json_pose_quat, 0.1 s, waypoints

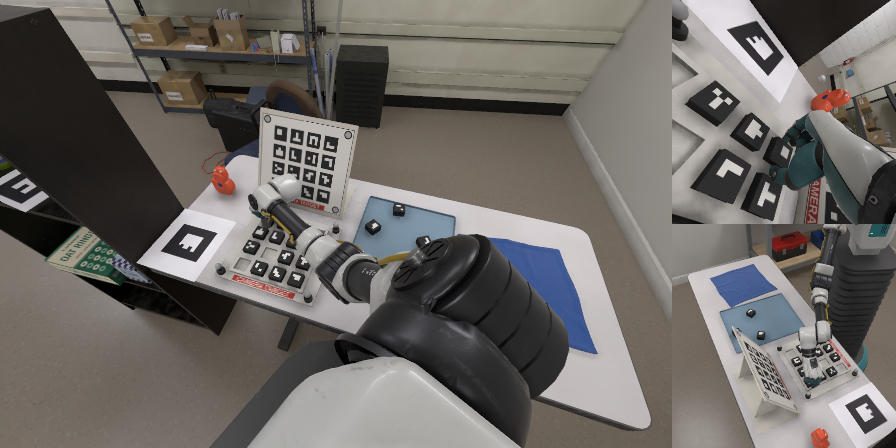R 590 -358 35, 8 -20 -98, 93 37 0, 25, tips 15 19 124, 15 74 126, 6 45 63, -10 43 56, -22 42 51. Base. Head -50 51. Camera 43 -62 732, 40 -48 -78, -77 -64 0
{"arm": {"position": [0.590, -0.358, 0.035], "rotation": [0.087, 0.557, 0.824, -0.060], "gripper": 0.025, "thumb": [0.015, 0.019, 0.124], "index": [0.015, 0.074, 0.126], "middle": [0.006, 0.045, 0.063], "ring": [-0.010, 0.043, 0.056], "little": [-0.022, 0.042, 0.051]}, "base": [0.000, 0.000, 0.000], "head": [-0.874, 0.891]}

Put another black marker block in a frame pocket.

{"arm": {"position": [0.582, -0.364, 0.064], "rotation": [0.087, 0.557, 0.824, -0.061], "gripper": 0.037, "thumb": [0.015, 0.011, 0.124], "index": [0.015, 0.084, 0.126], "middle": [0.006, 0.043, 0.071], "ring": [-0.010, 0.040, 0.061], "little": [-0.021, 0.039, 0.057]}, "base": [0.001, 0.000, 0.001], "head": [-0.883, 0.893]}
